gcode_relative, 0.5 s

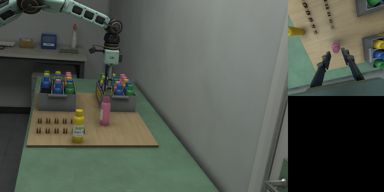R 643 -40 185, 0 1 -100, -2 100 1, 44. Base. Camera 425 -1547 609, 24 93 -28, 97 -22 11

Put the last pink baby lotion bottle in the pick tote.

G91 G1 X0.9 Y0.8 Z-28.3 A-0.4 B0.3 C0.0 S44.1
